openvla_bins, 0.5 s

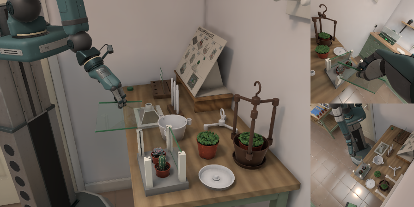R -116 -1 912, 27 80 54, 52 35 -78, 0, tips 15 40 125, 24 54 126, 7 54 125. Base. Camera 652, -5 -90 -43

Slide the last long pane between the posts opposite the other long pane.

128 128 128 128 131 126 0 128 128 128 128 128 128 128 128 128 128 128 128
